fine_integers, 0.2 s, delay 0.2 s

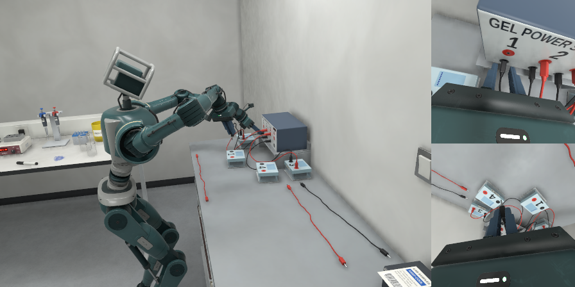R 476 -138 256, 37 7 -93, -62 76 -18, 11. L 734 181 123, 70 -9 -71, -11 -99 1, 25. Base. Camera 38 -1619 765, 22 91 -34, 96 -26 -6
47576,-13828,25601,-9624,25873,-834,1078,73390,18087,12334,28523,-1588,11763,2476,0,0,0

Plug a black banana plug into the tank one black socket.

48739,-8247,32653,-8476,25395,-179,0,71492,19581,18531,29506,2786,12130,2477,7,-1,-1
